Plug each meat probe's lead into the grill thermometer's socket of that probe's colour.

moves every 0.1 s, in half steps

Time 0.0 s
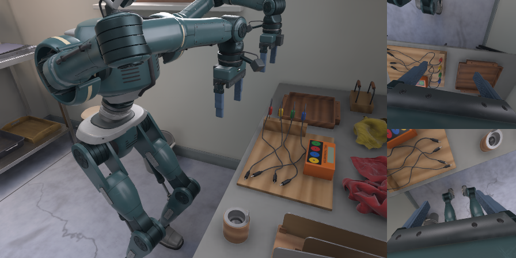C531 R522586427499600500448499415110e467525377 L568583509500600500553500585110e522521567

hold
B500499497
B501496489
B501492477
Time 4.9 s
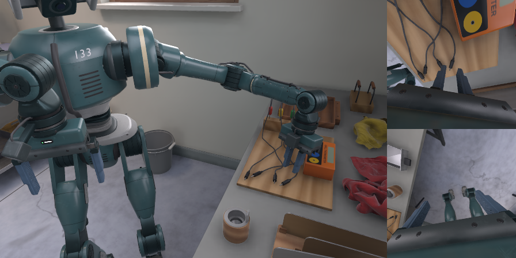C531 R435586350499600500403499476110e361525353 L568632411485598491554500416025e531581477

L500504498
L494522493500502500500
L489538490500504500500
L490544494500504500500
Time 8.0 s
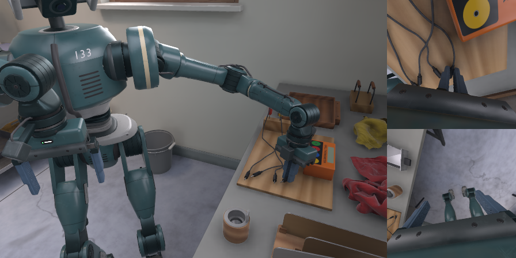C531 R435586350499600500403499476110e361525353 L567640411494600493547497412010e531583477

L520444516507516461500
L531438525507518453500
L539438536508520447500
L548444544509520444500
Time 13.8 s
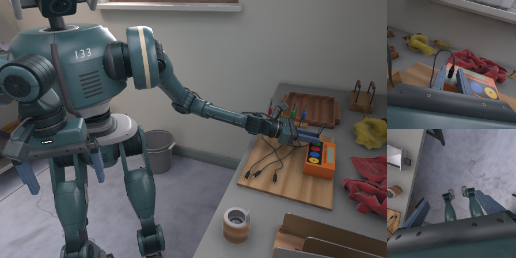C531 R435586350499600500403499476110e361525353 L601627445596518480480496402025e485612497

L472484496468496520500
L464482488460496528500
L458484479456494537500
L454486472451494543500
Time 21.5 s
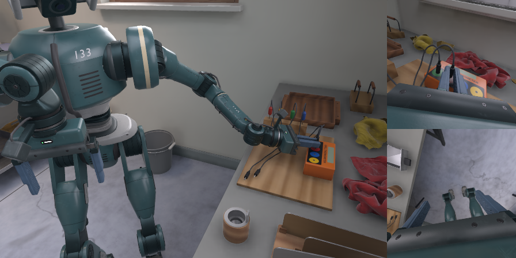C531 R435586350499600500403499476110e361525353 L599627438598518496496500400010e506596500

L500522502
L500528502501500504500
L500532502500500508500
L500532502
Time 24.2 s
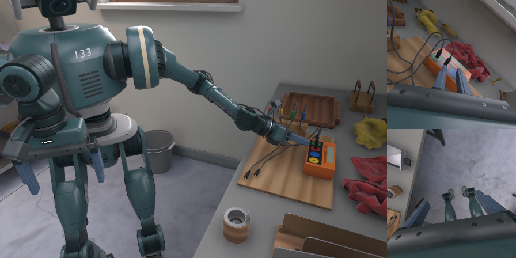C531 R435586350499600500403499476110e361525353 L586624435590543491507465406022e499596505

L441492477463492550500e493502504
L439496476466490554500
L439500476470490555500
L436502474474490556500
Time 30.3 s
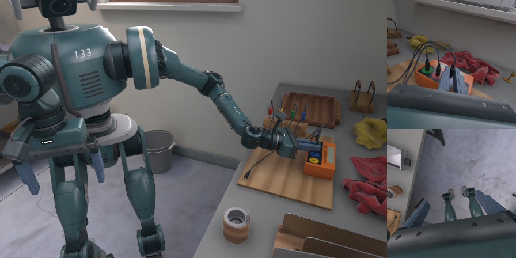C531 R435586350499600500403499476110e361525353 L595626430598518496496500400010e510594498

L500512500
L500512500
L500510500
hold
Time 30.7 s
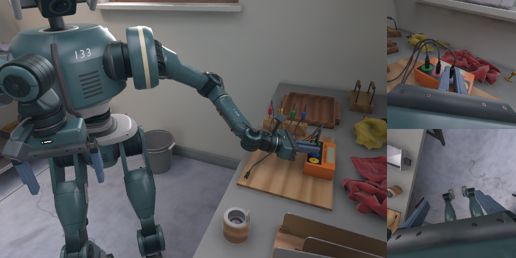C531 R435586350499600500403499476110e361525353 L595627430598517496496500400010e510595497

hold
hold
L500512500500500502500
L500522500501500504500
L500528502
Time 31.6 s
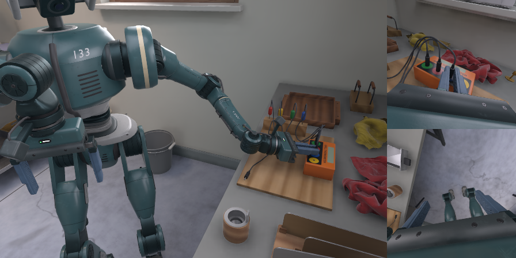C531 R435586351500600500403500476110e361525353 L595629430599516497497499400010e510597496

hold
L500524502502502508500
L502508501501502504500
L502502500
L502496500
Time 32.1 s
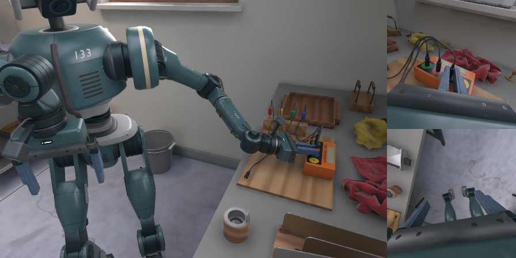C531 R435586350499600500403499476110e361525353 L595629430598517496496500400010e510596497

hold
hold
hold
L500496500500500498515
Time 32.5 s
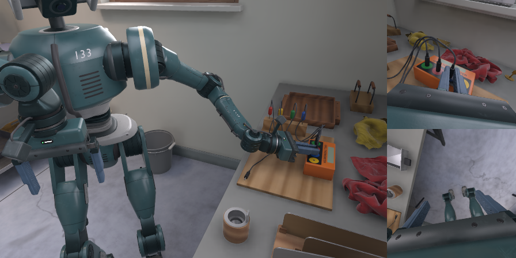C531 R435586350499600500403499476110e361525353 L595629430598518496496500400010e510596497

hold
hold
hold
L496500499497500503500
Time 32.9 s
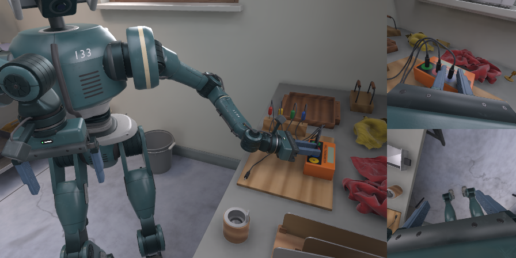C531 R435586350499600500403499476110e361525353 L595628430598517496496499400025e510596497

L485494499490500509500
L473490498481498517500
L460488497471496525500
L449486494464494538500
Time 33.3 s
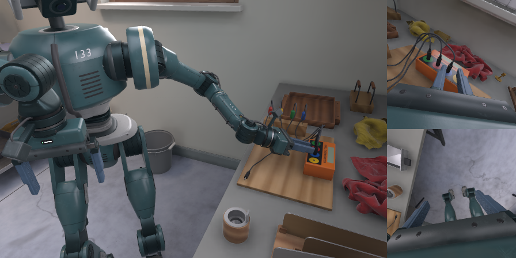C531 R435586350499600500403499476110e361525353 L588626429595532493499481402025e507595500

L440488492462494546500
L436490489461492553500
L433494487464492554500e477514506
L430496484466490556500e479524497
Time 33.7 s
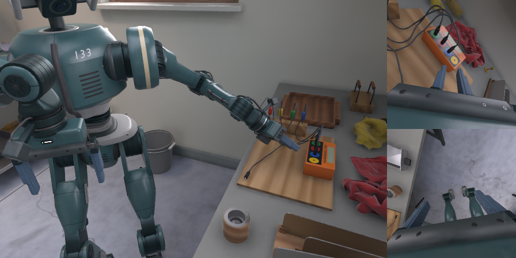C531 R435586350499600500403499476110e361525353 L573624427576563484518457412025e502595504

L430498484469488557500e491518490
L428500482473486558500
L428502482479484559500
L426506485484482560500
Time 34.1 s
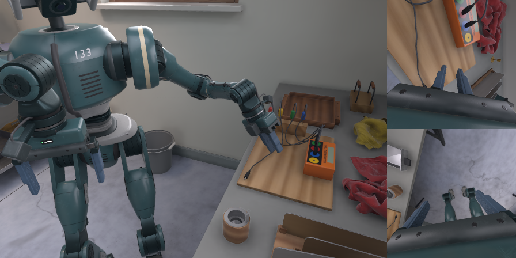C531 R435586350499600500403499476110e361525353 L557623423545586476546454424025e501599501

L426510485489480558500e521506476
L428516484494478559500e523504476
L431526486496474559500e514514474
L442532489499472554500e512508481
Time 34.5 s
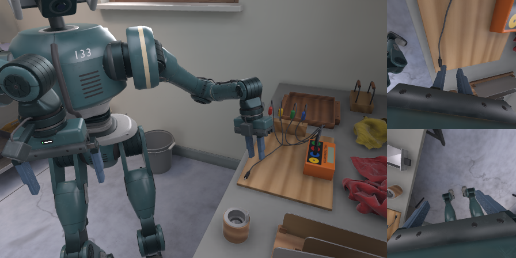C531 R435586350499600500403499476110e361525353 L542628419509597475574477437025e505601496

L459536493505470546500e523486494
L477532497510472533500e528476497
L488528501515478519500
L495518503513486509500
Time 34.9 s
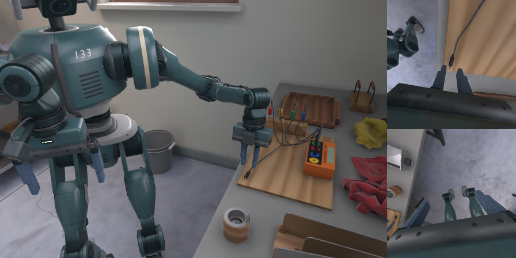C531 R435586350499600500403499476110e361525353 L537634419492598484587499452025e510598494

hold
hold
hold
L502518500
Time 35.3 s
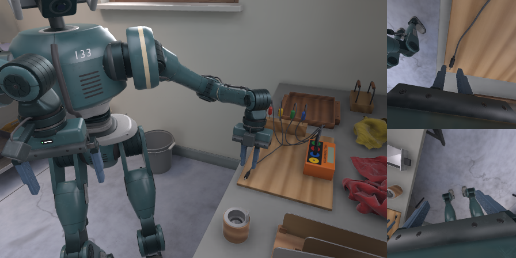C531 R435586350499600500403499476110e361525353 L537635419491598484588500453025e510598494

L502536500500502500500
L500540500500504500500
L500536500500504498500
L500528502
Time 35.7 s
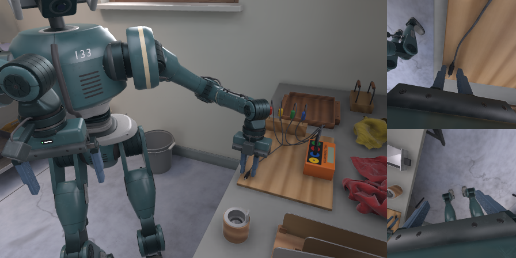C531 R435586350499600500403499476110e361525353 L537643419491598484587500451025e509600494

L499518502500502500500
L500508500
hold
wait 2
L500502500500500500475
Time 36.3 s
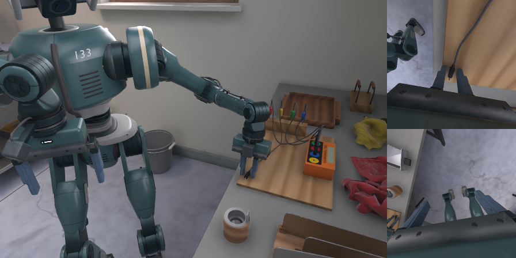C531 R435586350499600500403499476110e361525353 L537644419491598485587500450025e508600494

hold
hold
hold
hold
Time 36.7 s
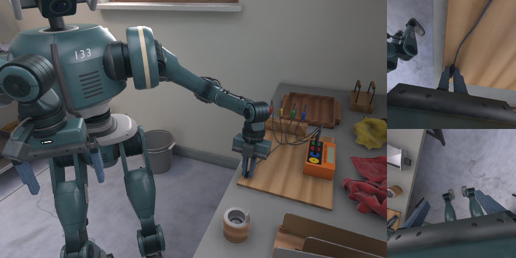C531 R435586350499600500403499476110e361525353 L537644419491598485587500450010e508600494

hold
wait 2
L501490498497506495500
L505476497495514487500
L512460497492522477500
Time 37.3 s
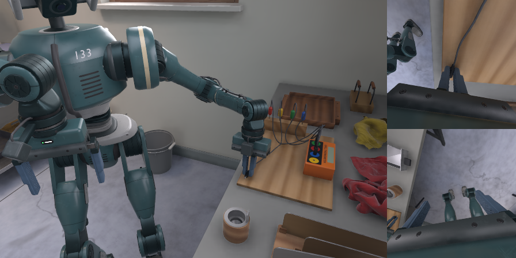C531 R435586350499600500403499476110e361525353 L538642419495598483584495446010e508599495

L520450499492530467500
L535444500495532454500
L549442498499532445500
L559446498502526440500
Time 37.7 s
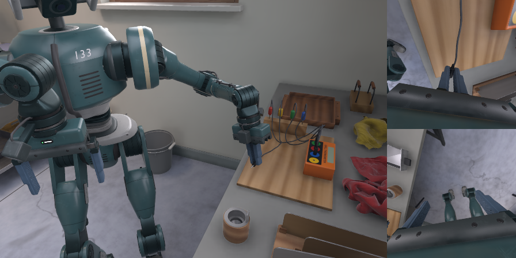C531 R435586350499600500403499476110e361525353 L545630419523595478563468429010e508594500

L567452498503522437500
L574460501507518437500e485508508
L577466502512516438500e484514502
L577472502516512440500
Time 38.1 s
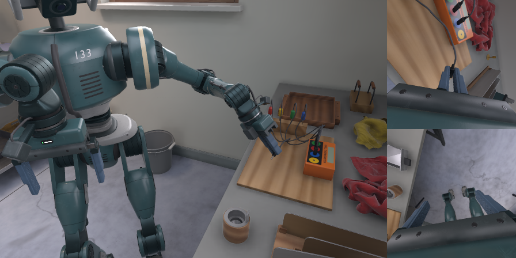C531 R435586350499600500403499476110e361525353 L561621419561576477532450419010e506594502

L580478505521510441500
L578486506525508442500
L575492504532504445500
L573500505537502450500
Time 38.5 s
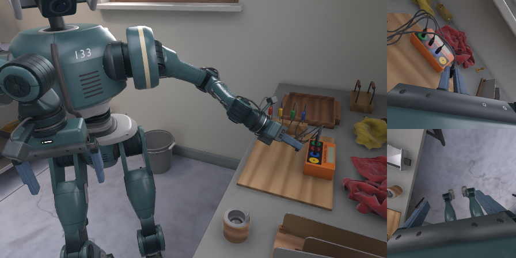C531 R435586350499600500403499476110e361525353 L578617421587548486507460409010e509591501

L572506507538500454500
L555514507540500462500
L538520505540502470500
L523520503532504478500
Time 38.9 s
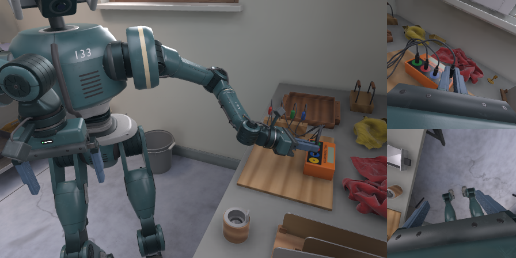C531 R435586350499600500403499476110e361525353 L589620422597525495499485401010e517590495

L511518502523504486500
hold
L500502500504500499500
hold
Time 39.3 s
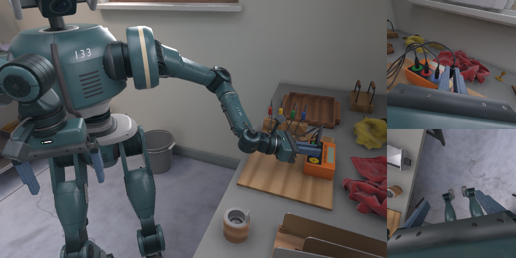C531 R435586350499600500403499476110e361525353 L592623422598517496496500400010e518589493

hold
L500508502
L499514502
L499516502
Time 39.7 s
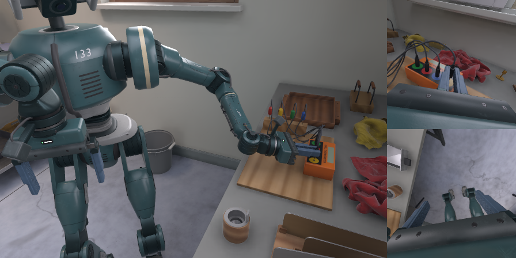C531 R435586350499600500403499476110e361525353 L592625422598517496496500400010e518590493

L500514500
L500514500
L500514500
hold
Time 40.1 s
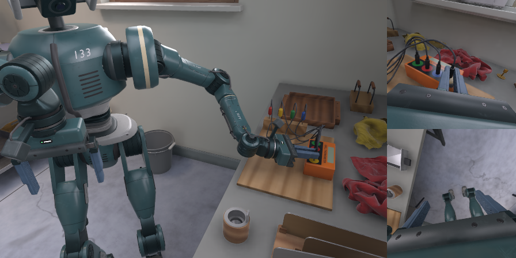C531 R435586350499600500403499476110e361525353 L591627422599517496496500400010e518591492

hold
hold
L502514500499500502500
L502522501499500504500
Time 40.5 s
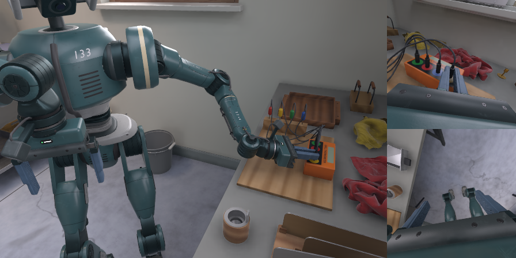C531 R435586350499600500403499476110e361525353 L591628422599517496496500400010e518591492

L500528502501500506500
L500534502502500508500
L500536502500500508500
L500540502500502510500
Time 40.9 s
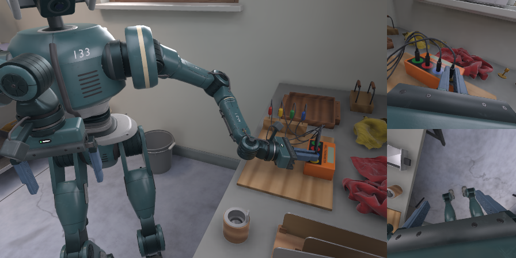C531 R435586351500600500403500476110e361525353 L591629422599516497497499400010e517592491

hold
hold
L502524501502502508500
L502508501501502504500
L502502500
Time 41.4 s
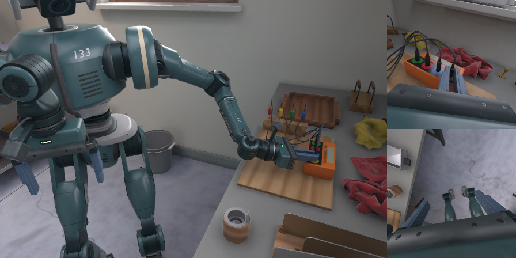C531 R435587350499600500403499476110e361525353 L591629422599516496496499400010e517592492

L502496500
hold
hold
hold
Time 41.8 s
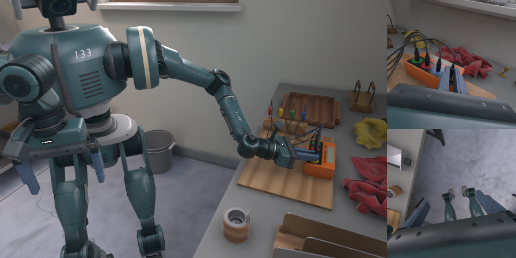C531 R435586350499600500403499476110e361525353 L591629422598518496496499400010e517591492

L500496500501500498515
hold
hold
hold
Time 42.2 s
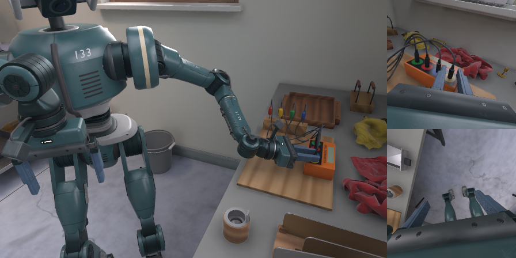C531 R435586350499600500403499476110e361525353 L591628422598517496496500400025e518591492

L492498500
L478494501
L459484502
L444472499e492494516
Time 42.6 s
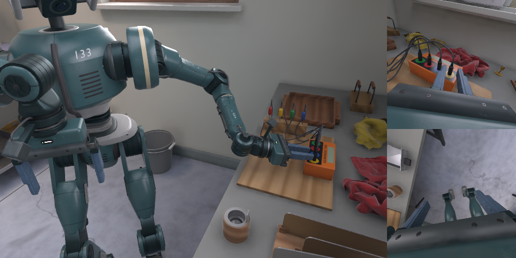C531 R435586350499600500403499476110e361525353 L585625422598517496496500400025e516591494

L435460493e495492514
L430450490
L440448490
L454456490
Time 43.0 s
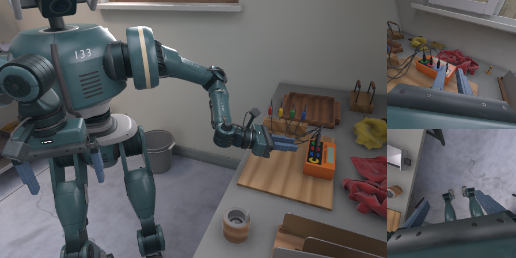C531 R435586350499600500403499476110e361525353 L571614420598518496496500400025e515590496

L474472494
L491488496
hold
hold
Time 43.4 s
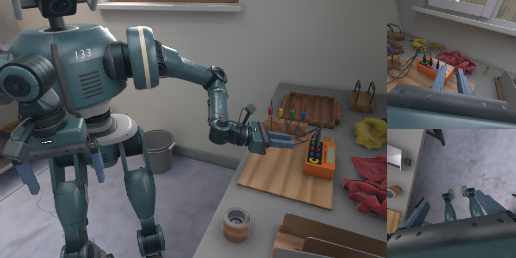C531 R435586350499600500403499476110e361525353 L569612420598518496496500400025e515590496

L500500500
hold
hold
hold
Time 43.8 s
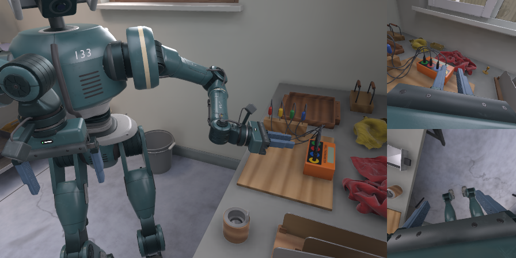C531 R435586350499600500403499476110e361525353 L569612420598517496496500400025e515590496

hold
hold
hold
hold
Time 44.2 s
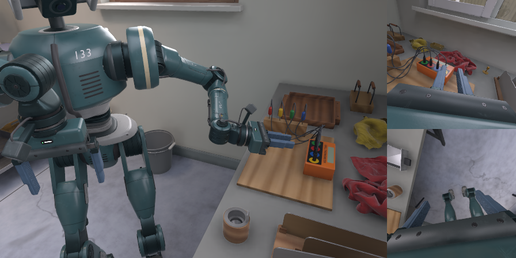C531 R435586350499600500403499476110e361525353 L569612420598517496496500400025e515590496

done
